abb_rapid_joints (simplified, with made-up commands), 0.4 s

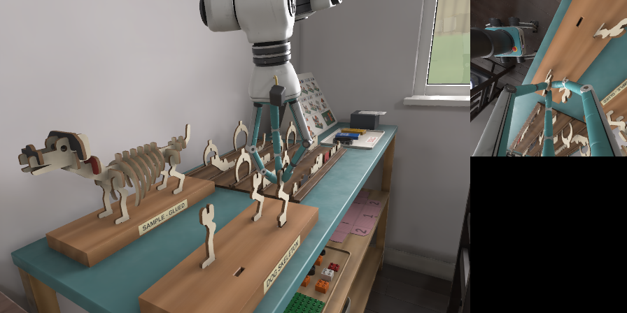R joints 83 34 -97 104 -97 90 -78, 421 -90 136, -7 -13 -99, 86 -51 1, 7, tips 0 -8 200, 10 5 199, -9 5 200. Torso joints 458. Base. Camera 471 459 342, 6 -95 -29, -100 -4 -5
MoveAbsJ [83.5,33.9,-96.9,103.9,-97.2,89.7,-78.4], v10, fine, tool0;
g_MoveTo 7.4;
Set_thumb [0.0,-8.2,199.9];
Set_index [10.2,4.8,199.2];
Set_middle [-9.3,5.3,199.7];
Set_torso [457.5];
Set_base [0.0,0.0,0.0];

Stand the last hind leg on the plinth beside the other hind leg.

MoveAbsJ [83.4,34.2,-97.1,103.7,-97.1,89.9,-78.9], v20, fine, tool0;
g_MoveTo 9.4;
Set_thumb [0.0,10.5,192.5];
Set_index [8.1,-8.6,196.0];
Set_middle [-6.9,-8.8,196.3];
Set_base [0.0,0.1,0.0];
